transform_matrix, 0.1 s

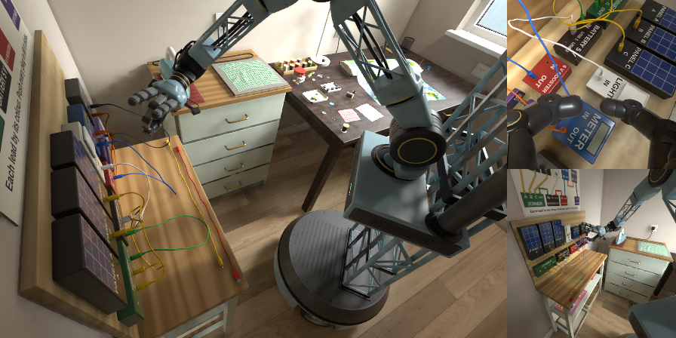R 792 284 1025, 3 94 -34, -40 33 86, 20, tips 0 -23 158, 30 125 157, 0 20 160, -30 125 157. Base. Camera 335 702 1519, 18 -64 -75, -92 -37 10
matrix: -0.917 -0.397 0.032 0.792 -0.109 0.327 0.939 0.284 -0.383 0.858 -0.343 1.025; gripper: 0.020; thumb: 0.000 -0.023 0.158; index: 0.030 0.125 0.157; middle: 0.000 0.020 0.160; ring: -0.030 0.125 0.157
base: 0.000 0.000 0.000

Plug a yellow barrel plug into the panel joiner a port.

matrix: -0.918 -0.395 0.022 0.775 -0.118 0.326 0.938 0.273 -0.378 0.859 -0.346 1.029
